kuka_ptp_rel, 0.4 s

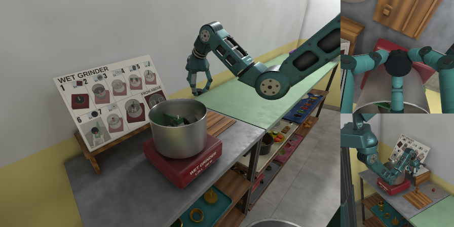R joints -54 32 100 -8 -92 -168, 383 398 231, -2 3 -100, -77 -64 -1, 34, tips 0 -23 151, 22 13 152, -23 13 151. Torso joints 750. Base. Camera -311 418 514, 86 15 -49, 10 -99 -12

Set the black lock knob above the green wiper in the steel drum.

PTP_REL {A1 -10.64, A2 2.13, A3 4.59, A4 -2.45, A5 -6.78, A6 0.27}
GRIP(19.2)
